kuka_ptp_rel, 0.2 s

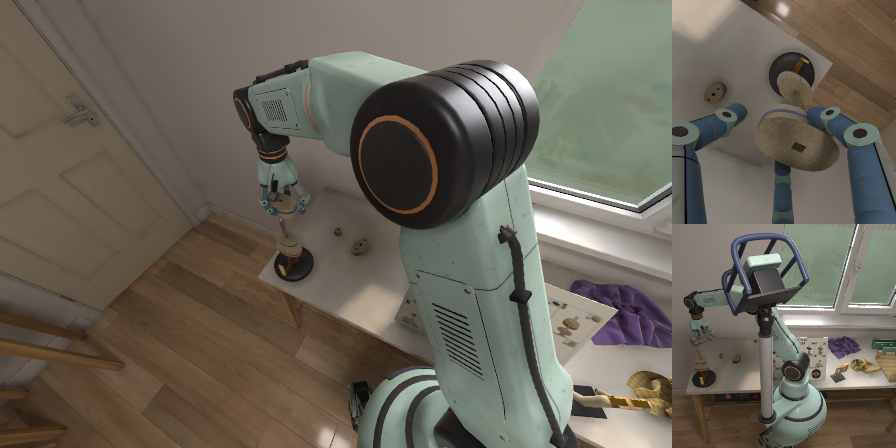R joints -32 28 79 -3 68 -25, 474 293 343, 0 0 -100, 52 85 0, 65, tips 0 -49 147, 32 16 151, -33 17 151. Torso joints 304. Base. Camera 44 203 790, 61 -6 -79, -10 -99 0

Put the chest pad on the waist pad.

PTP_REL {A1 -0.90, A2 0.42, A3 0.51, A4 -0.08, A5 -1.08, A6 1.03}
GRIP(50.4)
